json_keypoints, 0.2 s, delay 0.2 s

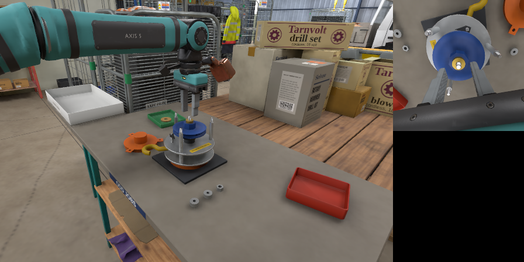R 712 5 195, 0 0 -100, 1 100 0, 40. Base. Camera 260 -521 454, 61 66 -43, 74 -67 2
{"arm": {"points": [712.6, 5.5, 314.7, 711.8, -25.1, 194.8, 712.3, 35.3, 194.6]}, "base": [0.0, 0.0, 0.000]}

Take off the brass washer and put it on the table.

{"arm": {"points": [712.3, 5.4, 307.0, 712.0, -24.9, 187.0, 712.5, 35.5, 187.0]}, "base": [-0.1, 0.0, 0.000]}
